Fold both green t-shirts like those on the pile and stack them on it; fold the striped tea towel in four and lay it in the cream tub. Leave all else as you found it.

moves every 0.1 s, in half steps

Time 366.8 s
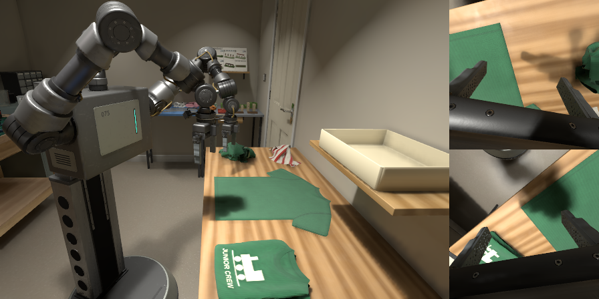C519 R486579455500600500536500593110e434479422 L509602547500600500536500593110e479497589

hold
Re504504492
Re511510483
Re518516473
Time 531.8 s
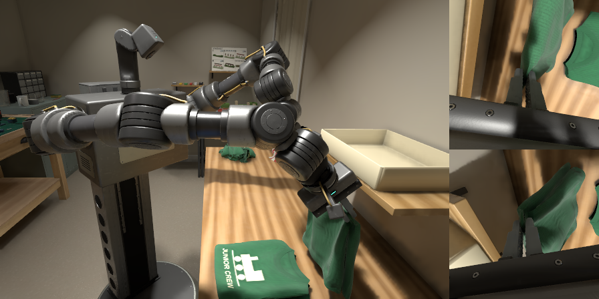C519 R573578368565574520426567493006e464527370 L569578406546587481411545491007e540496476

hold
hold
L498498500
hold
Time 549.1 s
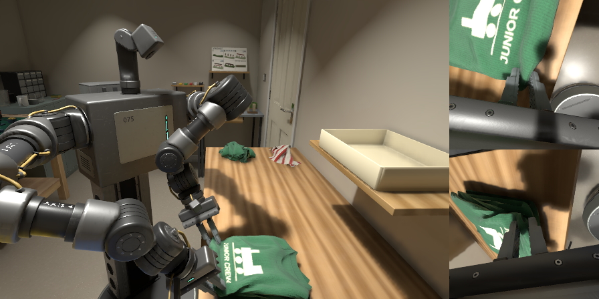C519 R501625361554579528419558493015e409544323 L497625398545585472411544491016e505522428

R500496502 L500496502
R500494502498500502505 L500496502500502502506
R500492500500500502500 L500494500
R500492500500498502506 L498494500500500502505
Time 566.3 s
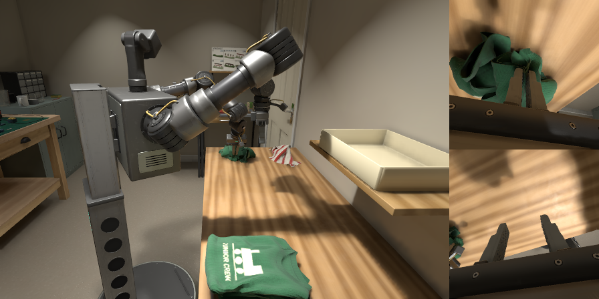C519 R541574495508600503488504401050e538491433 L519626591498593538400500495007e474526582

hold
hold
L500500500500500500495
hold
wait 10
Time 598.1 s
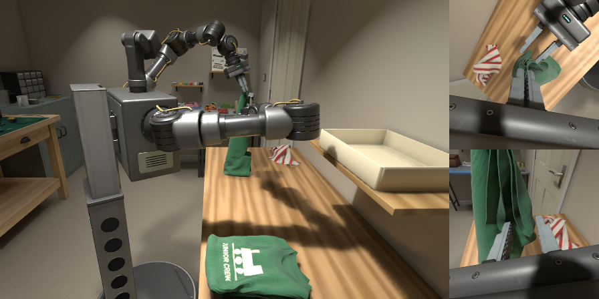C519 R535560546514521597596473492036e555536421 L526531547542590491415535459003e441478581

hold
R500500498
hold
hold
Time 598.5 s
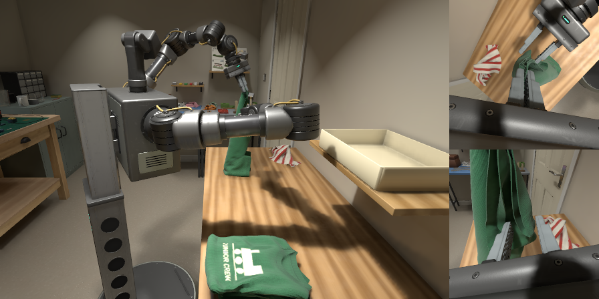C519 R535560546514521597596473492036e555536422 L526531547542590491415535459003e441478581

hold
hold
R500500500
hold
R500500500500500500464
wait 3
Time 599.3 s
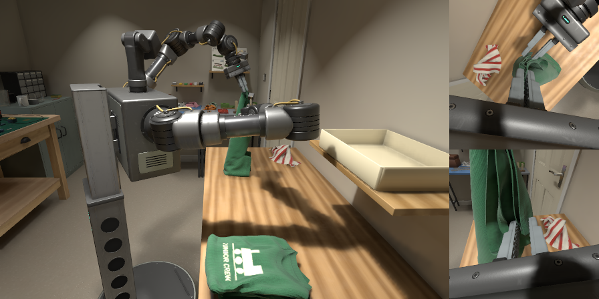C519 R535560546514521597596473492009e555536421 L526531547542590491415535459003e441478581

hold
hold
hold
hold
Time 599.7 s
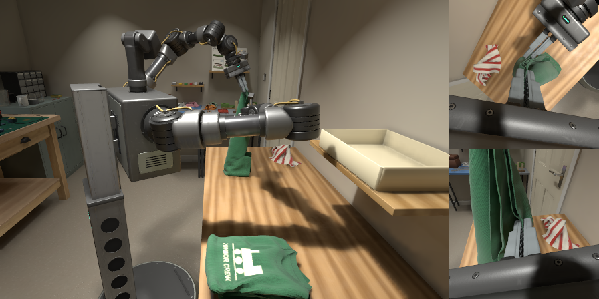C519 R535560546514521597596473492003e555536421 L526531547542590491415535459003e441478581

hold
hold
hold
hold
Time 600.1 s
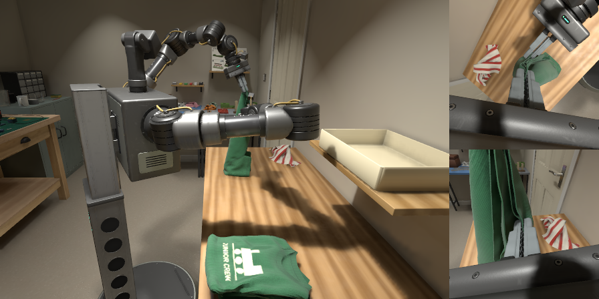C519 R535560546514521597596473492003e555536421 L526531547542590491415535459003e441478581

hold
hold
hold
hold
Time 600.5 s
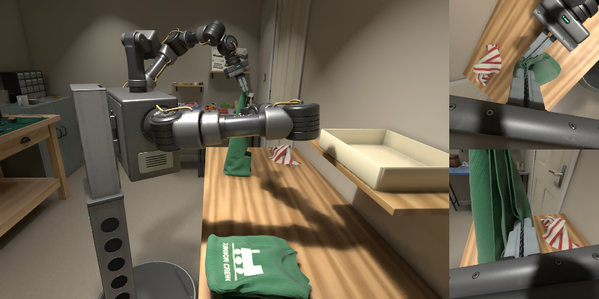C519 R535560546514521597596473492003e555536421 L526531547542590491415535459003e441478581

hold
hold
hold
hold
R499484490494500508500
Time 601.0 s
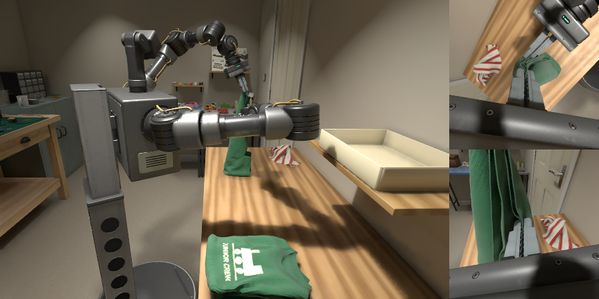C519 R535560546514521597596473492003e555536421 L526531547542590491415535459003e441478581

R497468478485500513500
R498454470481500519500
R496454466479500519500
R498456466481502519500
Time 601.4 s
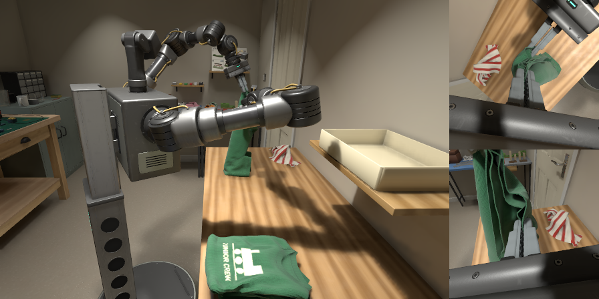C519 R535554542512530595598481494003e552523418 L526531547542590491415535459003e441478581

R498458464481502517500
R498460464483502517500
R496458464483500517500
R496458462483500517500e474450470
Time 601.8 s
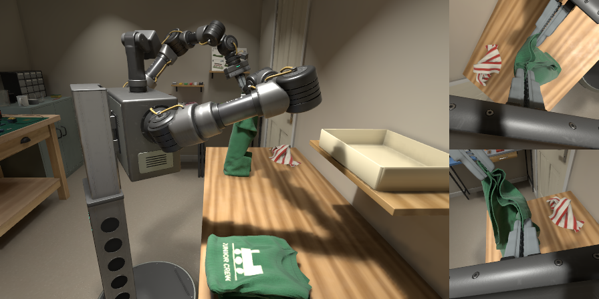C519 R534546535509542590599492494003e548512412 L526531547542590491415535459003e441478581

R496462464485500515500
R497476474489502509500
hold
R500498498498500502500
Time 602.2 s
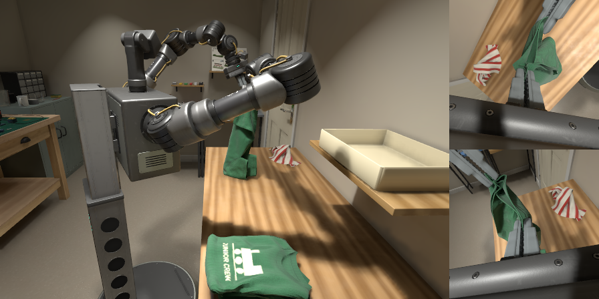C519 R534540529505550587600500494003e545506409 L526531547542590491415535459003e441478581

R500500502
hold
hold
hold
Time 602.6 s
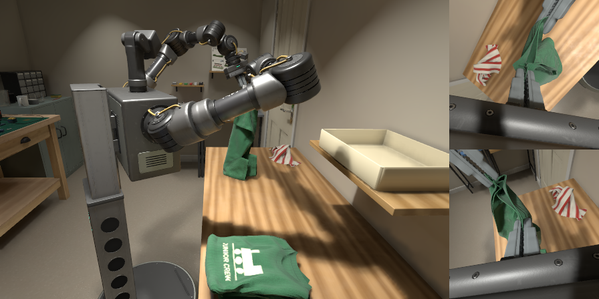C519 R534540529505550586600500494003e545506409 L526531547542590491415535459003e441478581

hold
hold
hold
hold
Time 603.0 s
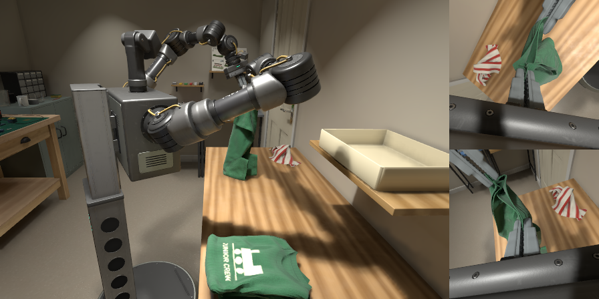C519 R534540529505550586600500494003e545506409 L526531547542590491415535459003e441478581

hold
L500500500500500500510
L500500500500500500506
L500500500500500500510
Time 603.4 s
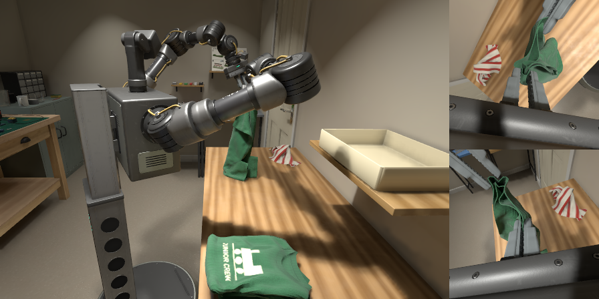C519 R534540529505550586600500494003e545506409 L526531547542590491415535459013e441478581

hold
L498500502
hold
L498500502502500500509
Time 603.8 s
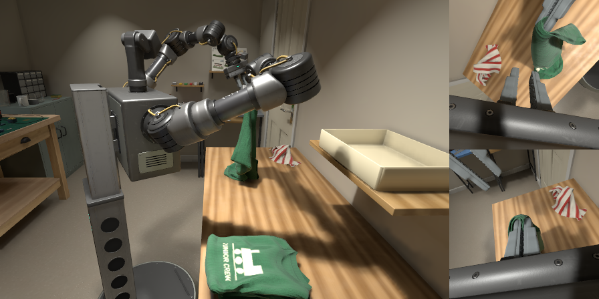C519 R534540529505550586600500494003e545506409 L526531547542590491415535459018e441478581

hold
L500498500500500500508
L500496502
R500498500498498500500 L498492504500500500508
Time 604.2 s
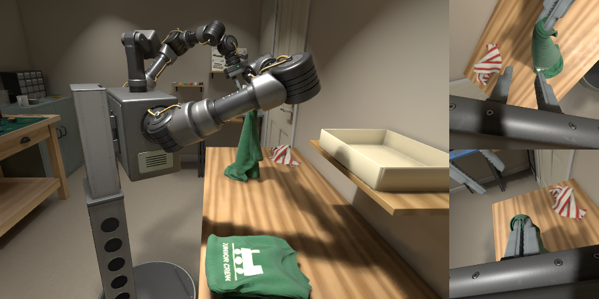C519 R534540529505550586600500494003e545506409 L526531547542591491415535460035e441478581

R498494498494498500500 L494484506
R498492494492498500500 L490474507500500500507
R498488492492498500500 L487472511
R498486494492498502500 L485478513
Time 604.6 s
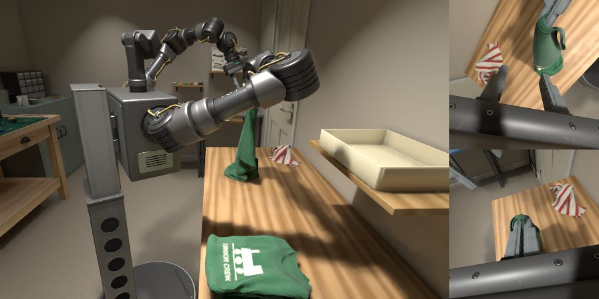C519 R534539528504554584600500496003e544504409 L524527548541591491415535460050e439476581

R498484496490498501500 L485488517498506498500
R498482498490498501500 L485498521494512498500
R498480500488498499500 L484504529492516498500
R496478502488498499500 L484510533490516497500
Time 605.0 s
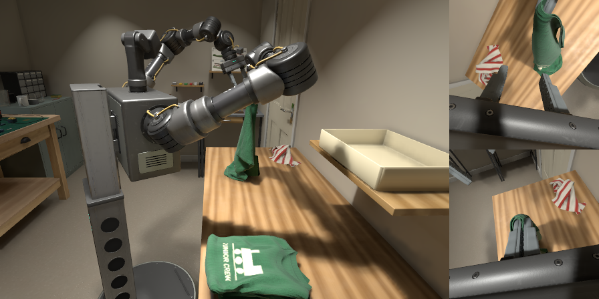C519 R534536528502558581600500497003e542500410 L522526551542590487414535463050e435477586

R498474500488498499500 L482514541490516495500
R498472498488498499500 L481518545490516495500
R498468498488498499500 L481524553492518496500
R496466500488498499500 L481528559492518498500
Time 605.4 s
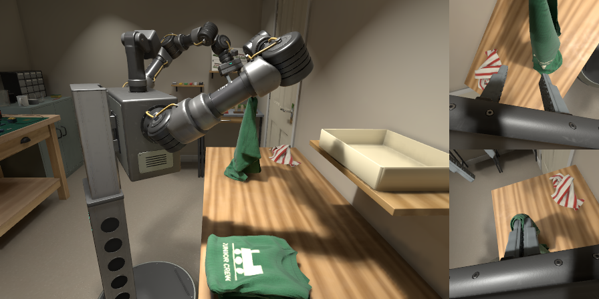C519 R533532528502564576600499498003e539495413 L519528559542588477411535470050e430483597

R496462502488498501500 L478534565492516498500
R498460502488498501500 L478538571490516497500
R498456504488498501500 L478544577490516497500
R498456502488498499500e469458524 L477550583492516496500
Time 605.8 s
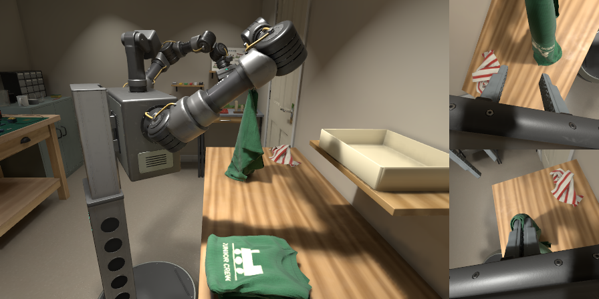C519 R533525528500570571600500500003e535489417 L515535571541585468409535478050e424491608

R496452504488498499500 L475558589492516496500
R496450504488498499500 L475562589492516496500
R496462504 L480546567494512498500
hold
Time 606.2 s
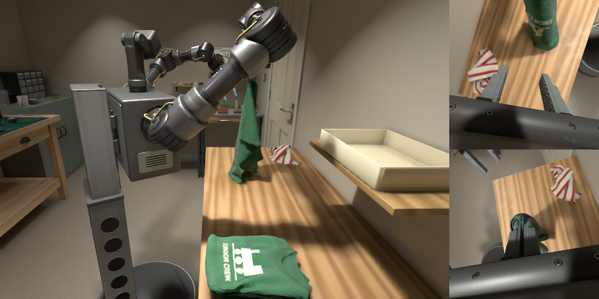C519 R532515529499576565600500501003e529481422 L510547589539582459408537486050e418500616

R502498498498500500500
L502498494
hold
hold
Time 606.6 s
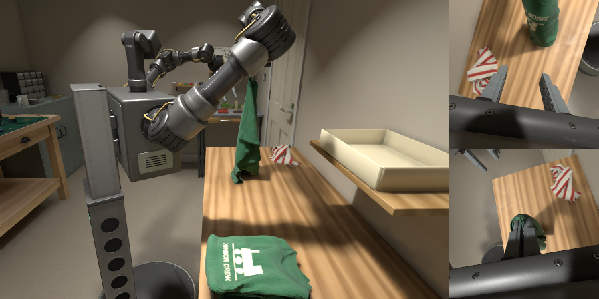C519 R532515528499576564600500501003e529481422 L510547590539582458408537487050e418500617

hold
R498500504 L500500502
R500500502 L500500500
hold
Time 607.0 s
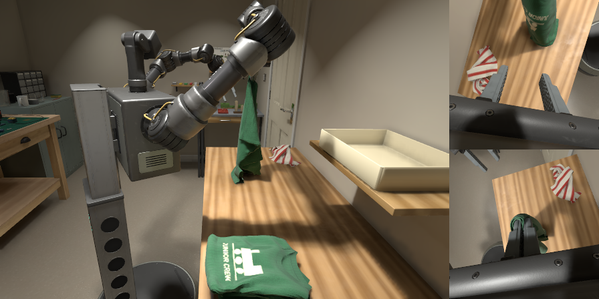C519 R532515529499577564600500501003e529481423 L510547590539582458408537487050e418500617

hold
hold
hold
hold
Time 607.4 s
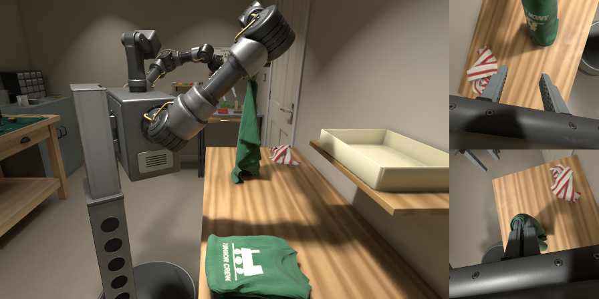C519 R532515529499577564600500501003e529481423 L510547590539582458408537487050e418500617

hold
hold
hold
hold
hold
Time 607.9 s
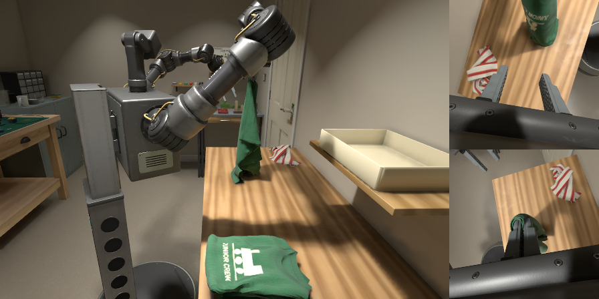C519 R532515529499577564600500501003e529481423 L510547590539582458408537487050e418500617

hold
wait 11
L495518478490492501500
L492536456478484503500
L487550439472480504500
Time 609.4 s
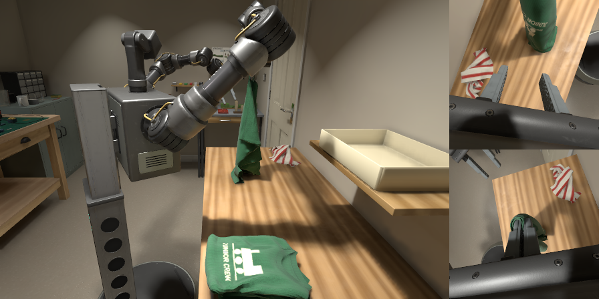C519 R532515529499576564600500501003e529481423 L509552585541579454409534478050e417504619

R498500502 L487550439470480504500
L488550437470480504500
L490548437470480504500
L490548437470480504500e483558525
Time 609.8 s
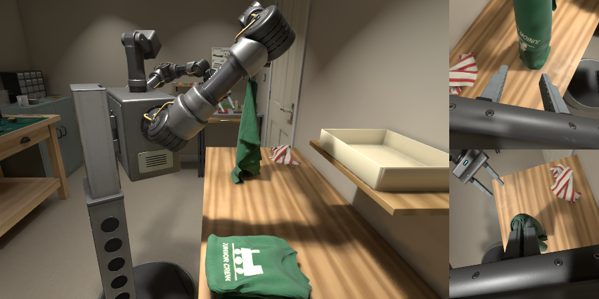C519 R532515529499577564600500501003e529481423 L507561573545571446412526461050e414517626

L489548439470480504500
L489550439470478502500
L489550439470478502500
L489550439470480502500
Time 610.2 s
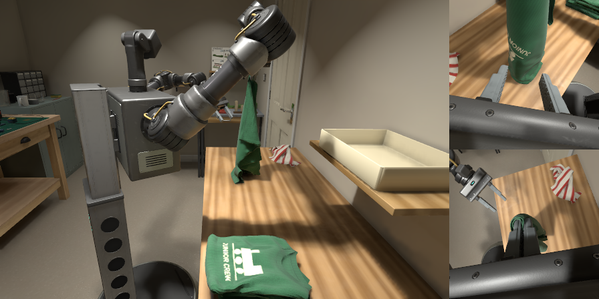C519 R532515529499577564600500501003e529480423 L505570562552561440418515445050e411528629

L489550439472480504500
L489548439472480504500
L491546441472480504500
L494530462480488503500
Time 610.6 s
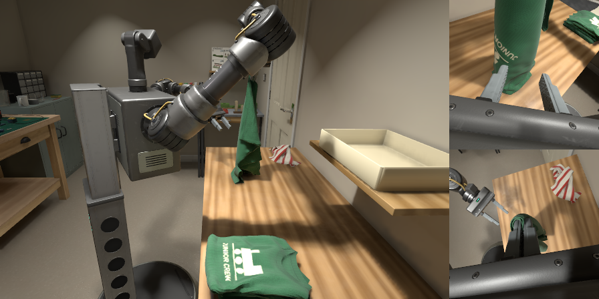C519 R532515529499577564600500501003e529480423 L503579551558551437426501433050e411539631

L497514484
hold
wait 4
L500500498
hold
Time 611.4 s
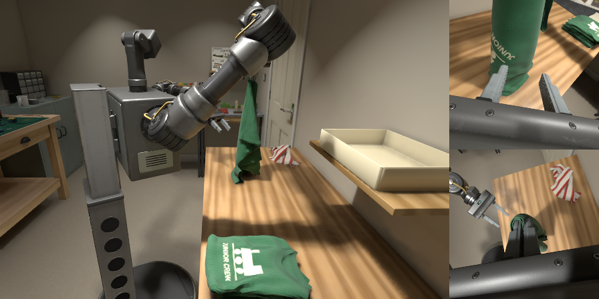C519 R532515529499577564600500501003e529480423 L503580550558550436426499432050e412541631

hold
L500500498
hold
hold
L504494470498486496497
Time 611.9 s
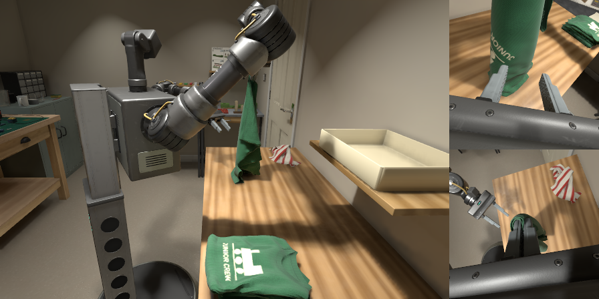C519 R532515529499577564600500501003e529480423 L503580550558550436426499432050e412541631

L505490442494474492496e537498490
L506488422493468490500e557500485
L508488428493468490500
L510490434493470490500
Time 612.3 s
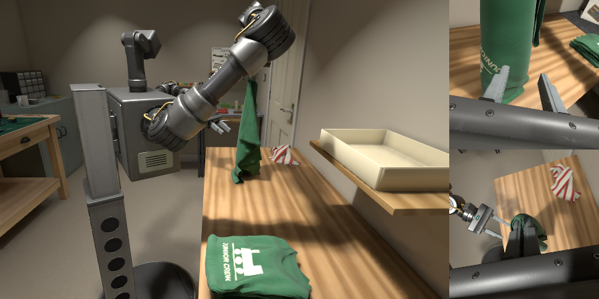C519 R532515529499577564600500501003e529481423 L505578536573544447441500419046e421541629

L511492443493472490497
L513496449495478490500
L517498451497482490500
L523498455496482492500
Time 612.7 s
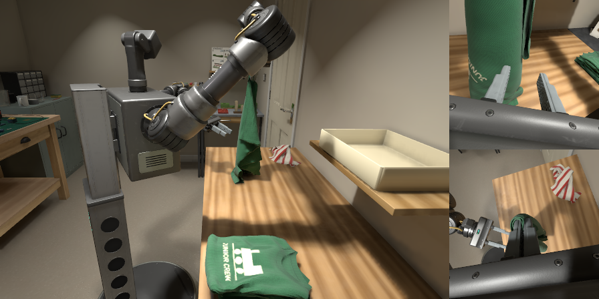C519 R532515529499577564600500501003e529481423 L508577527582537457453501411043e436543622

L526498457496482492497
L532498462496482492500
L534500468496484492500
L523500481496490494500
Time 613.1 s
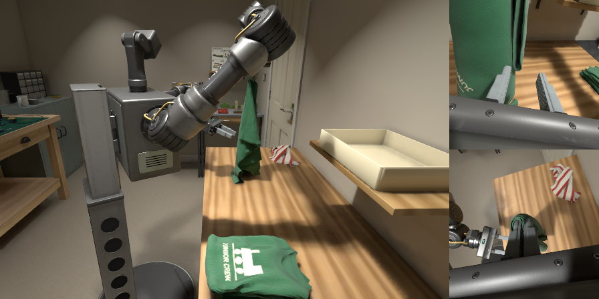C519 R532515529499577564600500501003e529481423 L513577520588531465463501407040e451542613

hold
hold
hold
hold
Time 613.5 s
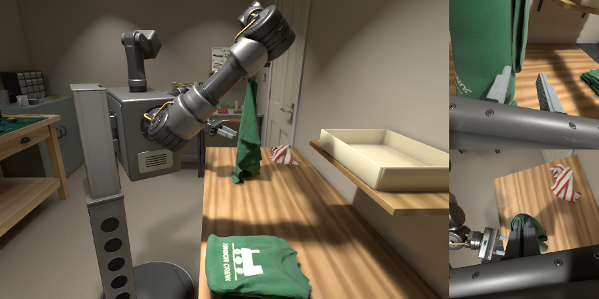C519 R532515529499577564600500501003e529481423 L514577520589530466464500407040e452544612

hold
hold
hold
hold
hold
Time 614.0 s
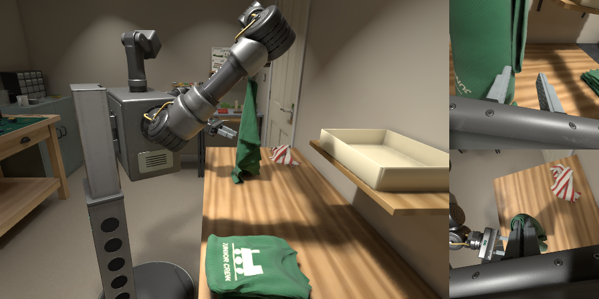C519 R532515529499577564600500501003e529481423 L514577520589530466464500407040e452545612

hold
hold
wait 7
L508502498
L516506497
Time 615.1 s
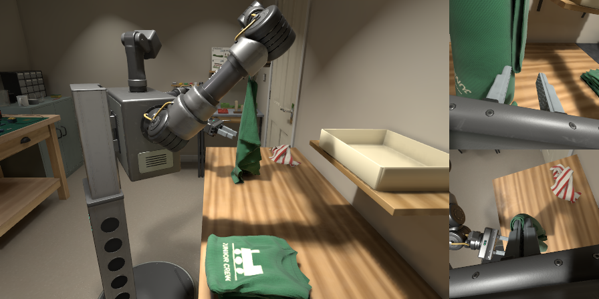C519 R532515529499577564600500501003e529481423 L514577520589530466464500407040e452545612

L520508495
L520506495
L520506493e508506494
L520506493e506508492
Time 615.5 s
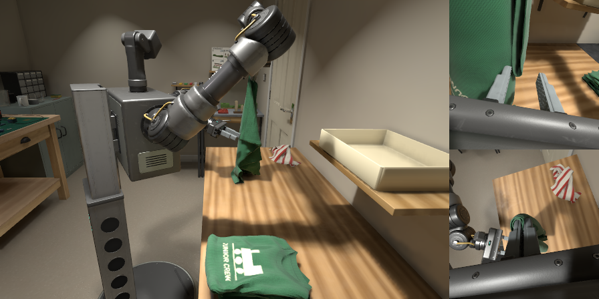C519 R532515529499577564600500501003e529481423 L518579519589531466464500407040e453549611

L520506493e506512492
L518506493e506520494
L520506493e507518490
L518508493e508518492
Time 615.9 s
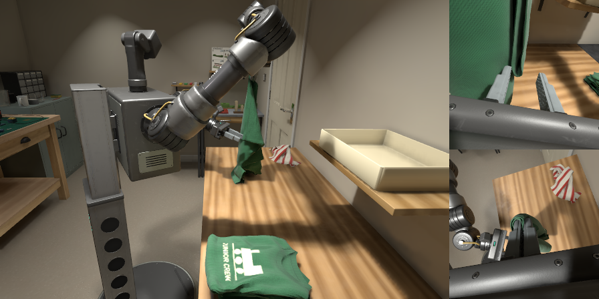C519 R532515529499577564600500501003e529480423 L522580517589531466464500407040e455551610

L519508491e509518490
L517506491e508516492
L512502495e504508494
Le502506498
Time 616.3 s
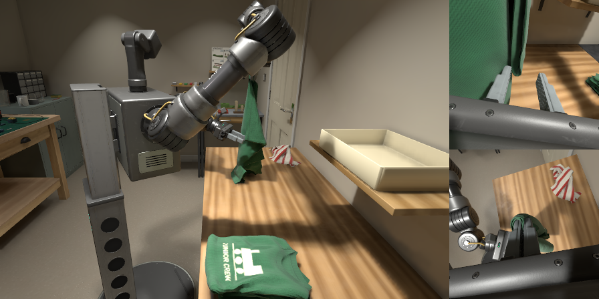C519 R532515529499577564600500501003e529480423 L525581516589531466464500407040e456554608

hold
hold
hold
hold
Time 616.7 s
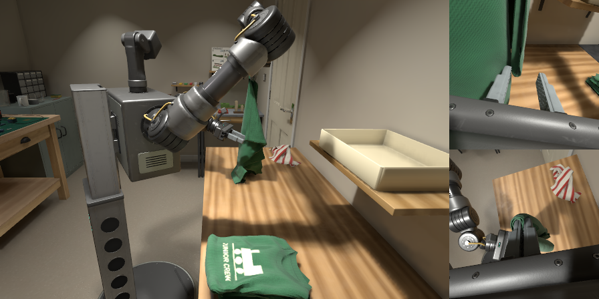C519 R532515529499577564600500501003e529481423 L525581516589530466464500407040e456554608

hold
hold
hold
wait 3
L502500498
